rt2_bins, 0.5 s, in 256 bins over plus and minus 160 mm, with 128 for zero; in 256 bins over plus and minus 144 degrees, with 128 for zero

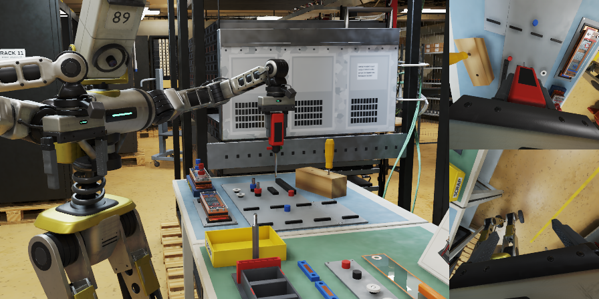R 272 -296 231, 0 0 -100, 0 -100 0, 110. L 366 446 224, 0 -1 -100, -73 -68 1, 42. Base. Camera 946 -874 424, -50 85 -17, 86 51 -2

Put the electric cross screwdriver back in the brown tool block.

0 128 128 128 128 128 128 0 162 231 133 128 128 139 181 128 128 128
